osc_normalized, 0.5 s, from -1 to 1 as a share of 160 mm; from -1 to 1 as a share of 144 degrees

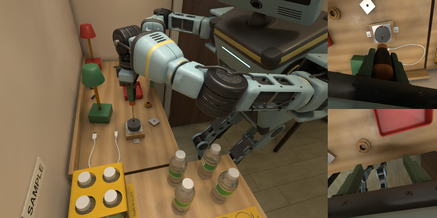R 418 -241 122, 0 0 -100, -11 -99 0, 78. L 553 -34 212, 0 0 -100, 47 89 0, 29. Base. Camera 651 497 631, -30 -68 -67, -94 34 7

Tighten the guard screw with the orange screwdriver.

[0.000, 0.000, 0.000, 0.000, 0.000, 0.000, -0.43, -0.001, 0.002, 0.098, 0.000, 0.002, 0.175, 1.00, 0.000, 0.000, 0.000]
